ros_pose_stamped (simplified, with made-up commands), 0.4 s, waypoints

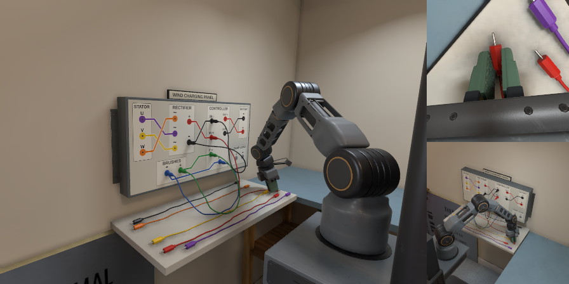R 456 -326 20, -20 -30 -93, -83 56 0, 13. Base. Camera -62 615 378, 69 -71 -15, -72 -70 3
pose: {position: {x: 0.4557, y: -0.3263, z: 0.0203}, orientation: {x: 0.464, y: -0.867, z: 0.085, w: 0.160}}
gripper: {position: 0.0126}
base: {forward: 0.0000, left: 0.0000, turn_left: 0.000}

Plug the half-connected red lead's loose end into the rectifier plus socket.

pose: {position: {x: 0.4451, y: -0.3226, z: 0.0453}, orientation: {x: 0.458, y: -0.869, z: 0.087, w: 0.165}}
gripper: {position: 0.0001}
base: {forward: -0.0004, left: 0.0000, turn_left: 0.000}
